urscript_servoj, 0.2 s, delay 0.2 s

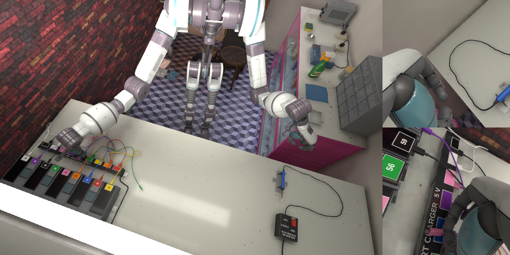R joints 51 24 22 52 -23 -100 84, 683 -711 43, 11 22 -97, -50 -83 -24, 0, tips 22 49 133, 29 64 136, 9 56 78. L joints 30 18 9 111 -15 -111 39, 621 483 201, 0 1 -100, -50 -87 -1, 3, tips 24 -41 133, 27 -75 135, 9 -55 93. Torso joints 568. Base. Camera 1072 -109 1102, -50 2 -86, -4 100 5
servoj([0.8822, 0.4157, 0.3905, 0.9093, -0.4010, -1.7534, 1.4642]) # right
rq_move(255) # right
set_thumb([0.022, 0.049, 0.133]) # right
set_index([0.029, 0.064, 0.136]) # right
set_middle([0.009, 0.056, 0.078]) # right
servoj([0.5251, 0.3207, 0.1569, 1.9398, -0.2570, -1.9287, 0.6747]) # left
rq_move(249) # left
set_thumb([0.024, -0.041, 0.133]) # left
set_index([0.027, -0.075, 0.135]) # left
set_middle([0.009, -0.055, 0.093]) # left
set_torso([0.568])
set_base([0.000, 0.000, 0.0000])

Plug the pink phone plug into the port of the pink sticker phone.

servoj([0.9044, 0.4351, 0.4181, 0.8532, -0.3691, -1.7318, 1.4449]) # right
set_thumb([0.027, 0.064, 0.125]) # right
set_index([0.031, 0.051, 0.127]) # right
servoj([0.5282, 0.3199, 0.1525, 1.9395, -0.2604, -1.9310, 0.6757]) # left
set_thumb([0.024, -0.042, 0.134]) # left
set_index([0.027, -0.075, 0.136]) # left
set_middle([0.009, -0.055, 0.094]) # left
set_base([0.000, 0.000, 0.0002])
